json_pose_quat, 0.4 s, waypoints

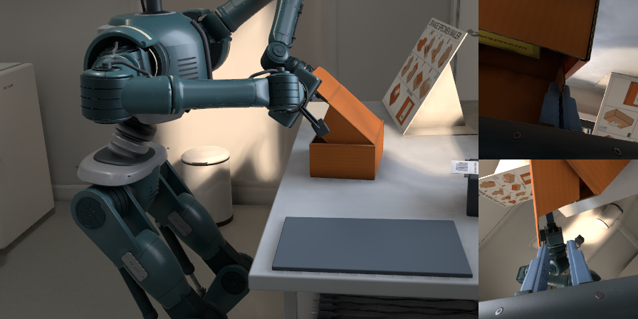R 425 -157 1010, -1 96 -29, -53 -25 -81, 24. L 470 83 939, 80 1 -60, -4 100 -4, 2. Base. Camera 693 -1413 1296, -30 90 -30, 95 30 -5
{"right": {"position": [0.425, -0.157, 1.010], "rotation": [0.570, -0.773, 0.221, 0.167], "gripper": 0.024}, "left": {"position": [0.470, 0.083, 0.939], "rotation": [0.449, -0.026, 0.893, -0.007], "gripper": 0.002}, "base": [0.000, 0.000, 0.000]}

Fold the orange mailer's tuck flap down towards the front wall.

{"right": {"position": [0.436, -0.122, 1.022], "rotation": [0.659, -0.662, 0.246, 0.259]}, "left": {"position": [0.470, 0.083, 0.938], "rotation": [0.447, -0.027, 0.894, -0.008], "gripper": 0.000}}
